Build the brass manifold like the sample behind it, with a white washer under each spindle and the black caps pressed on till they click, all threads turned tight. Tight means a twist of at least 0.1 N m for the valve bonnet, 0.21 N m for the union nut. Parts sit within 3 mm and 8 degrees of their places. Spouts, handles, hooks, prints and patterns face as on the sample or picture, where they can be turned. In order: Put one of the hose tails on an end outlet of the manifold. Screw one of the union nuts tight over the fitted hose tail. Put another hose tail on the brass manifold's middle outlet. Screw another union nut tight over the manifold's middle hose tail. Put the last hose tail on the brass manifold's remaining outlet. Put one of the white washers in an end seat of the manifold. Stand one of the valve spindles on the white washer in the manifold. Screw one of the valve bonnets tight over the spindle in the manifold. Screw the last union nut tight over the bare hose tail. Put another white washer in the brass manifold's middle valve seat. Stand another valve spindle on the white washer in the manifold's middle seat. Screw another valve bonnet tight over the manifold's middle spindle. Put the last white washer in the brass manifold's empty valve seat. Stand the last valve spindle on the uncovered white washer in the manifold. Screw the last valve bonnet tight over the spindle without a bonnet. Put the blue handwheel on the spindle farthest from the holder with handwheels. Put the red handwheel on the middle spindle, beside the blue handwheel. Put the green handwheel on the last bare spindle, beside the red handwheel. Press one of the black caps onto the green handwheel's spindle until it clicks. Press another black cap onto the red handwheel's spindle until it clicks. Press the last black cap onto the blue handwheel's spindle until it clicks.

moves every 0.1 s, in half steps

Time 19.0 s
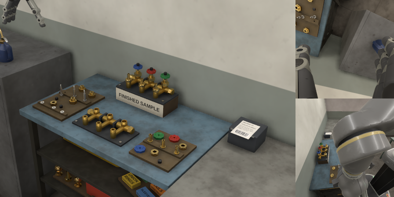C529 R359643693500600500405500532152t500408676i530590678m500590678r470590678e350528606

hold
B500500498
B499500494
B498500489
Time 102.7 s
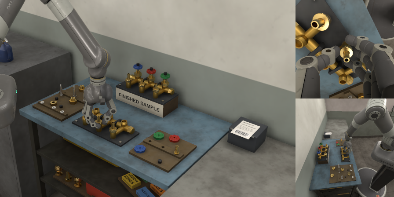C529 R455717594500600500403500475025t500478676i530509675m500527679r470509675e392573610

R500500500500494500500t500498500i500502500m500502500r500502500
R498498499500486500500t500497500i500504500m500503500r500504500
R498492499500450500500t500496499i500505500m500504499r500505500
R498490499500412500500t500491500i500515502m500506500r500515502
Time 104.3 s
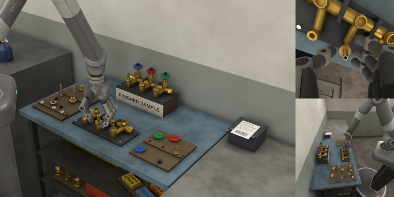C529 R454715594500600499597500476037t500469676i530529678m500529678r470528678e407560580

R501500498502396501500
R500500500502396501500
R500500500500396500500
R500500500500396500500
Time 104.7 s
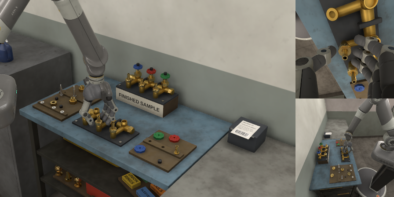C529 R454715594500600500578500563037t500469676i530529678m500529678r470528678e411559572

R500500500500396500500
R501500498500396500500
R500500500499396502500
R500500500499396502500
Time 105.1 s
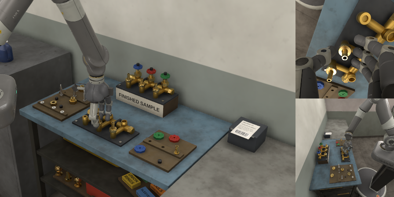C529 R454715594500600500508500600037t500469676i530529678m500529678r470528678e415560564

R500500500500396500500
R500500500500396500500
R500500500500396500500
R500500500500396500500
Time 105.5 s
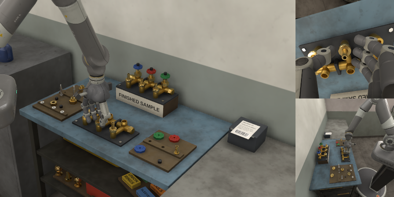C529 R454715594500600500441500580037t500469676i530529678m500529678r470528678e419561557

R500500500500394500500
R500502500500396500500
R500508500500396500500
R500510500500402500500
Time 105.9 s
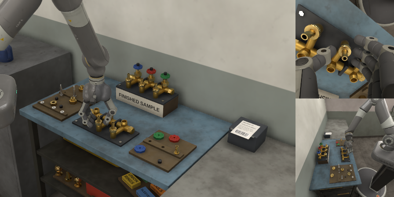C529 R454716594500600500400500502037t500469676i530529678m500529678r470528678e423564550

R500508500500440500500
hold
hold
hold
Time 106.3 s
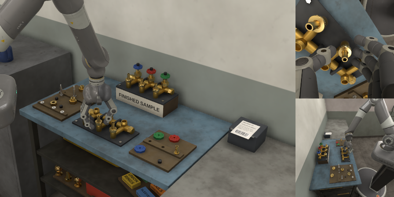C529 R454717594500600500401500485037t500469676i530529678m500529678r470528678e425565548

Rt500504500i500497500m500496500r500496500
R500500500500504500500t500512500i500489500m500488500r500489500
R500500500500506500500i500489500m500488500r500489500
R500498500500508500500t500512500i500489500m500492500r500488500
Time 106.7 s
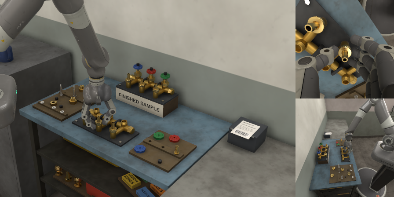C529 R454717594500600500401500487025t500475676i530521678m500524679r470520678e425565548

R501500498500510500500t500502499i500501500m500497499r500501500
R501502498500518500500t500508496i500501499m500494497r500501499
R499500497500552500500t500513494i500499498m500490496r500499498
R501500498500588500500t500514494i500496498m500489496
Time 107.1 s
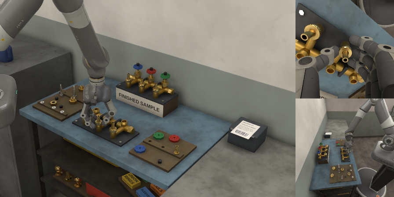C529 R455717594500600500402500518024t500477676i530518677m500525679r470517677e424564550

R499500497500604500500t500515494i500495498m500487496r500495498
R499500497500606500500t500514495m500486496
R499498497500604500500i500498500
R499498497500604500500r500499500
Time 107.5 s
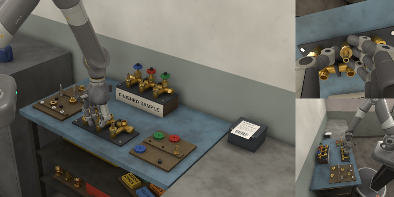C529 R455717593500600500446500584024t500478675i530514675m500525679r470513675e421562556

R499500497500604500500
R498500499500604500500
R498498499498604499500i500499500m500484495r500499500e476492542
R497498501498604499500
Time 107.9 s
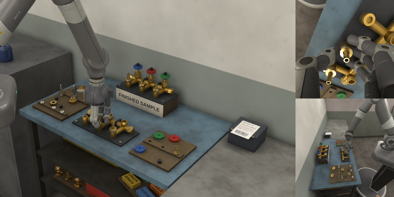C529 R454717593500600500524500597024t500479675i530513676m500526679r470513675e417561564

R497500501500604500500
R497500501500602500500
R497500501500604500500
R497498501498604499500
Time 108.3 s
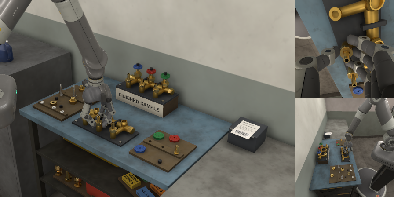C529 R453717593500600501587499549024t500479675i530513676m500526679r470512675e413560571

R499498502499604502500
R499500502499604502500
R499500502500604500500
R501500503500604500500
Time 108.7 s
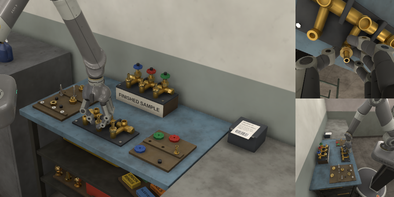C529 R453717594500600500596500471024t500479675i530513676m500526679r470512675e409561579

R501500503500602500500
R501500503500602500500m500483495
R502500501499604502500
R502500501499604502500
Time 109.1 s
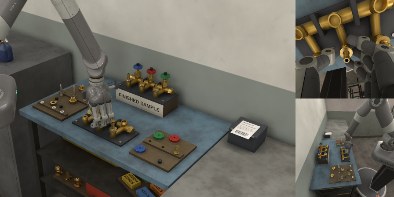C529 R454717594500600500545500410024t500479675i530513676m500526679r470512675e404563587

R502500501500602500500
R503500499500602500500
R503500499500604500500
R503500499500604500500
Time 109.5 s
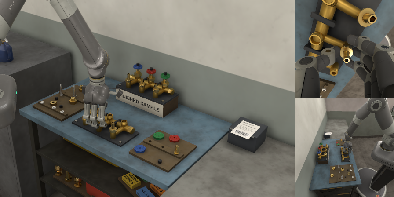C529 R454717594500600500466500406024t500479675i530513676m500526679r470512675e399566597

R503500499500604500500
R501500498500604500500
R501500498500604500500
R501500496500596500500
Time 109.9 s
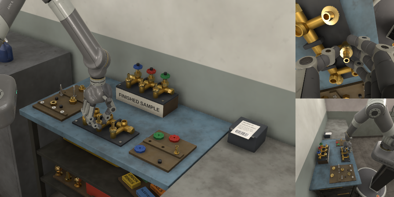C529 R455717594499600500413500451024t500479675i530513676m500526679r470512675e394571607

R501500498500558500500
hold
hold
hold
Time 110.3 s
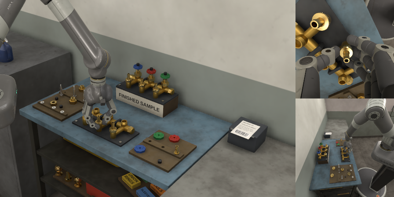C529 R455717594499600500403499475024t500479675i530513676m500526679r470512675e392574610

R500498500499498497500t500506498m500491498
R500498500499496497500t500499500m500499500
R500500500500494500500t500498500i500502500m500501500r500502500
R500498500500484500500t500498500i500503500m500503500r500503500
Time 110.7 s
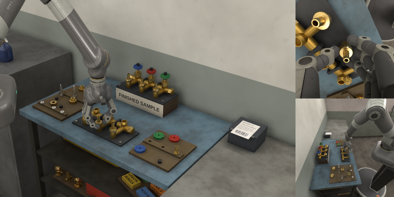C529 R455717594500600500404500471027t500477676i530514676m500527680r470513675e392574610

R498494499500448500500t500497499i500505500m500504499r500505500
R498490499500412500500t500493500i500511501m500506499r500511501
R498490499500398500500t500493500i500511502m500502499r500511502
R498496499500396500500i500509502m500499500r500510502
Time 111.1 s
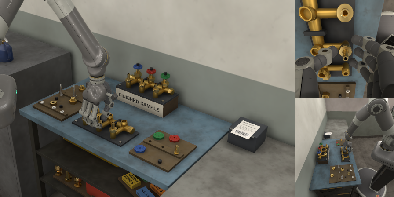C529 R455715594500600500443500418038t500471675i530524677m500532679r470524677e395568602

R498500499500396500500i500506501
R498500499502394501500r500504501
R498498499502396501500m500499499
R498498499500396500500
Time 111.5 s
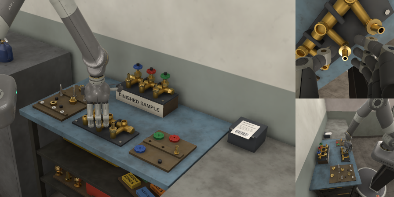C529 R454715594500600500521500402037t500469676i530528678m500529678r470528678e401563592

R498500499500396500500
R498500499500396500500
R499500497500396500500
R500500500500396500500
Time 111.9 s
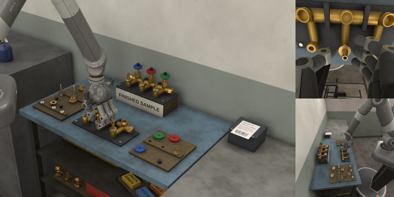C529 R454715594501600500586500449037t500469676i530529678m500529678r470528678e405561583

R500500500499396502500
R501500498499396502500
R501500498500394500500
R500498500500396500500
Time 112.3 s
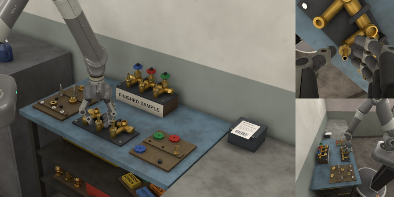C529 R454716594500600500596500528037t500469676i530529678m500529678r470529678e410560576

R500498500500396500500
R500500500500396500500
R500500500500396500500
R500500500499396502500
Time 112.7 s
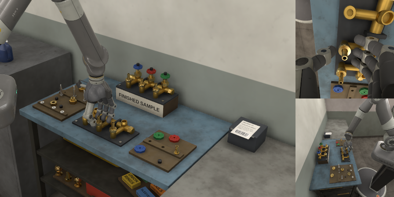C529 R454715594500600500545500589037t500469676i530529678m500529678r470529678e413560568

R500500500499396502500
R500500500502396501500
R501500498502396501500
R499500497500396500500
